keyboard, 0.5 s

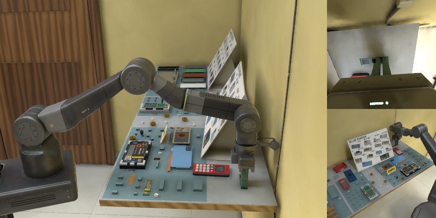R 235 698 989, 0 100 0, -11 0 -99, 6. Base. Camera 712, -2 39 92, 100 4 0

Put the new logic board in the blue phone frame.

> r15 x6
